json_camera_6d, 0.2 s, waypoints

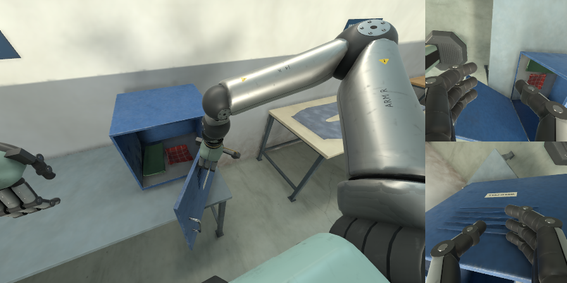R -9 74 594, -7 51 86, -31 81 -51, 28, tips 0 -24 145, 23 22 146, 0 22 147, -23 22 146. L -394 110 348, -7 62 78, -37 -74 55, 56, tips 0 38 145, 23 -36 147, 0 -36 147, -23 -36 147. Base. Head -22 42. Camera 869, 0 -74 -67
{"right": {"position": [-0.009, 0.074, 0.594], "rotation": [0.949, 0.300, -0.096, -0.306, 0.806, -0.507], "gripper": 0.028, "thumb": [0.000, -0.024, 0.145], "index": [0.023, 0.022, 0.146], "middle": [0.000, 0.022, 0.147], "ring": [-0.023, 0.022, 0.146]}, "left": {"position": [-0.394, 0.110, 0.348], "rotation": [-0.926, 0.255, -0.280, -0.372, -0.745, 0.554], "gripper": 0.056, "thumb": [0.000, 0.038, 0.145], "index": [0.023, -0.036, 0.147], "middle": [0.000, -0.036, 0.147], "ring": [-0.023, -0.036, 0.147]}, "base": [0.000, 0.000, 0.000], "head": [-0.385, 0.732]}

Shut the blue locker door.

{"right": {"position": [-0.050, 0.068, 0.600], "rotation": [0.898, 0.411, -0.154, -0.431, 0.757, -0.491], "gripper": 0.028, "thumb": [0.000, -0.024, 0.145], "index": [0.023, 0.022, 0.147], "middle": [0.000, 0.022, 0.147], "ring": [-0.023, 0.022, 0.147]}, "left": {"position": [-0.393, 0.110, 0.348], "rotation": [-0.926, 0.260, -0.274, -0.373, -0.744, 0.554], "gripper": 0.056, "thumb": [0.000, 0.038, 0.145], "index": [0.023, -0.037, 0.146], "middle": [0.000, -0.036, 0.147], "ring": [-0.023, -0.037, 0.146]}, "base": [-0.001, -0.001, 0.000], "head": [-0.383, 0.731]}
